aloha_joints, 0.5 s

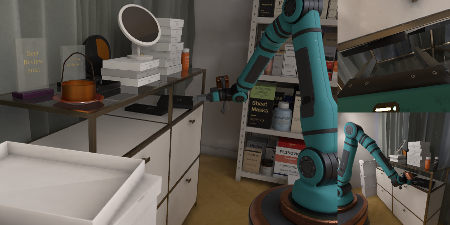R joints 49 17 125 -69 -59 40, 666 -423 54, 97 10 -22, -9 99 6, 108. Camera 204 1258 416, 33 -91 -25, -93 -36 4
[0.853, 0.290, 2.185, -1.204, -1.023, 0.691, 0.98]

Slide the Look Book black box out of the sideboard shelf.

[0.849, 0.259, 2.156, -1.339, -0.863, 1.246, 0.98]
